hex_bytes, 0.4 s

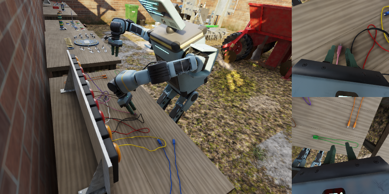R -213 459 1241, -6 100 -5, -80 -1 60, 32. L -25 654 778, 55 82 -13, -23 0 -97, 32. Base. Camera 686, 5 57 82, 100 -9 0

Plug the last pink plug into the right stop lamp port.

800800800800800800B6077F8018C3800800800B45800800800
